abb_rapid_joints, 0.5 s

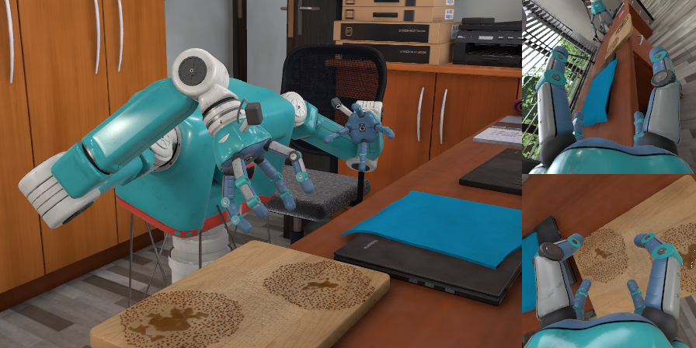R joints 50 84 5 105 -105 95 11, 539 -480 140, 63 -5 -78, -76 -27 -60, 91, tips 0 -52 123, 52 0 124, 0 52 123, -52 0 124. L joints 37 56 -5 144 -94 41 -99, 392 104 114, 32 -94 -9, -94 -30 -14, 126, tips 0 73 123, 73 0 123, 0 -73 123, -73 0 123. Torso joints 156. Camera 952 -1126 399, -54 80 -27, 83 56 0
T_ROB_R: MoveAbsJ [49.6,84.4,5.3,105.0,-104.5,94.6,10.6], vmax, fine, tool0;
T_ROB_R: g_MoveTo 91.1;
T_ROB_R: Set_thumb [0.0,-52.3,123.4];
T_ROB_R: Set_index [51.9,0.0,123.6];
T_ROB_R: Set_middle [0.0,52.2,123.4];
T_ROB_R: Set_ring [-51.9,0.0,123.6];
T_ROB_L: MoveAbsJ [37.0,56.3,-5.2,144.0,-94.2,40.8,-98.6], vmax, fine, tool0;
T_ROB_L: g_MoveTo 126.1;
T_ROB_L: Set_thumb [0.0,72.7,123.1];
T_ROB_L: Set_index [72.8,0.0,123.1];
T_ROB_L: Set_middle [0.0,-72.8,123.1];
T_ROB_L: Set_ring [-72.8,0.0,123.1];
Set_torso [155.6];

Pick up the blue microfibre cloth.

T_ROB_R: MoveAbsJ [74.3,76.0,-20.2,112.2,-107.5,100.7,21.6], vmax, fine, tool0;
T_ROB_R: g_MoveTo 91.2;
T_ROB_R: Set_thumb [0.0,-52.1,123.4];
T_ROB_R: Set_index [52.3,0.0,123.6];
T_ROB_R: Set_middle [0.0,52.6,123.3];
T_ROB_R: Set_ring [-52.3,0.0,123.6];
T_ROB_L: MoveAbsJ [36.7,56.2,-5.3,143.9,-94.2,40.7,-99.0], vmax, fine, tool0;
Set_torso [156.9];
